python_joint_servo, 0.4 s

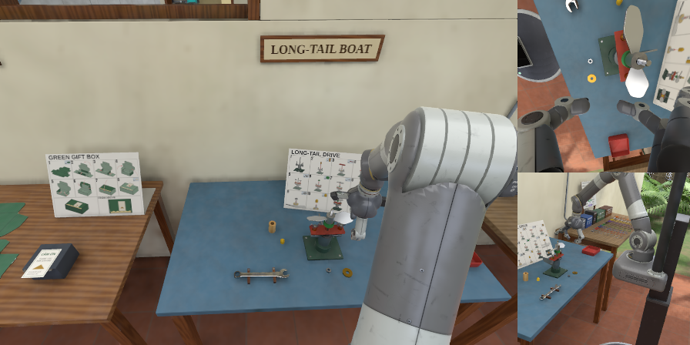R joints 18 26 -3 107 -11 50 -23, 567 -191 252, 8 -2 -100, 97 -23 8, 42, tips 0 -34 158, 30 124 158, 0 31 161, -30 125 157. Torso joints 806. Base. Camera 25 154 927, 78 -2 -63, -3 -100 0
arm.servo_j([0.320, 0.449, -0.054, 1.863, -0.185, 0.876, -0.394])
arm.gripper.move(0.042)
arm.move_thumb(0.000, -0.034, 0.158)
arm.move_index(0.030, 0.124, 0.158)
arm.move_middle(0.000, 0.031, 0.161)
arm.move_ring(-0.030, 0.125, 0.157)
torso.move(0.806)
base.move(0.000, 0.000, 0.000)

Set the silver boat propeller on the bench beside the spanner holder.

arm.servo_j([0.323, 0.545, 0.062, 1.680, -0.264, 0.991, -0.724])
arm.gripper.move(0.043)
